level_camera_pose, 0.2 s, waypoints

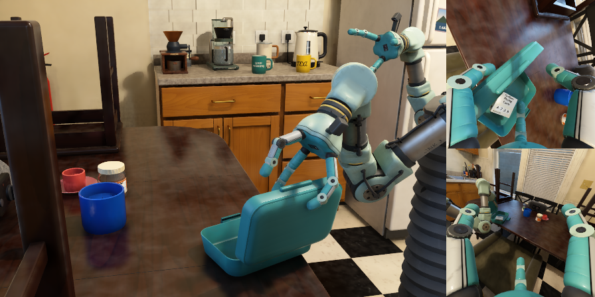R 437 105 1286, -77 7 -64, -58 34 74, 142, tips 0 -82 147, 71 41 147, -71 41 147. L 111 293 690, -57 71 -42, -64 -70 -31, 96, tips 0 56 147, 48 -28 147, -49 -28 147. Camera 464, 0 30 95, 100 0 0
R609526571423507436442534574142t500500500i500500500m500500500 L528573422443571458436430469096t500500500i500500500m500500500

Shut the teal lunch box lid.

L523572429447570452432431475096t500499500i499499500
